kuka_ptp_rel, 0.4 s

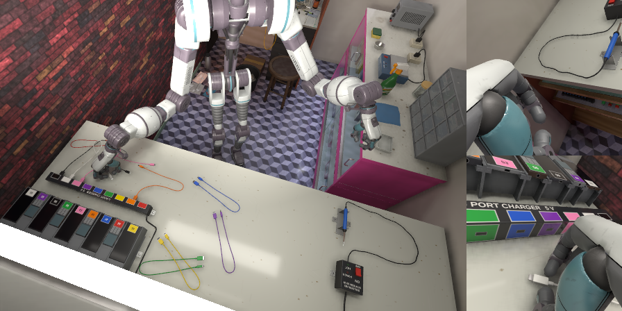R joints 11 12 44 102 -9 -76 33, 448 -733 -2, 12 -1 -99, 27 -96 5, 7, tips 24 39 132, 26 79 135, 9 55 92. L joints 24 31 10 113 21 -97 18, 621 482 202, 0 1 -100, -94 -34 -1, 2, tips 24 -42 133, 27 -75 135, 9 -54 93. Torso joints 567. Base. Camera 1068 -282 1102, -48 15 -86, 22 97 5

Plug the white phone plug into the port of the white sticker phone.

R: PTP_REL {A1 0.03, A2 -0.06, A3 -0.05, A4 -0.19, A5 -0.06, A6 0.17, A7 0.07}
R: GRIP(0.1)
R: SET_thumb({thumb_x -0.2, thumb_y 3.7, thumb_z -0.9})
R: SET_index({index_x 0.4, index_y -6.4, index_z -0.7})
L: PTP_REL {A1 0.08, A2 -0.01, A3 -0.10, A4 0.01, A5 -0.07, A6 -0.05, A7 0.04}
L: GRIP(2.6)
